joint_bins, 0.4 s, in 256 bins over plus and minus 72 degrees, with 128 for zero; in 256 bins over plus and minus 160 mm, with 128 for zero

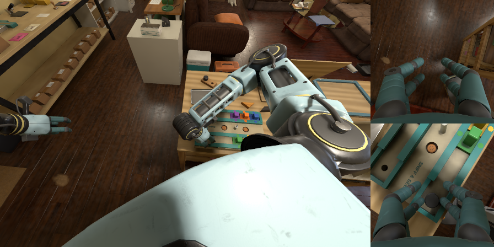R joints 81 43 -117 134 -116 101 97, 272 -227 62, 0 -50 -87, -100 0 0, 40, tips 19 -28 131, 19 28 131, -19 23 130, -19 -24 130. L joints 104 69 -114 106 -97 54 -68, 543 301 165, 40 -13 -90, -31 -95 0, 32, tips 19 24 131, 19 -23 131, -19 -24 131, -19 24 131. Torso joints 822. Base. Camera 111 -30 604, 43 -23 -88, -47 -88 0

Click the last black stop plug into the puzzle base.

129 129 129 129 129 129 128 91 128 128 128 128 128 128 128 132 128 128 125 129 128 128 128 128 128 128 128 73 128 128 128 128 128 128 128 128 128 128 128 128 128 128 128 128
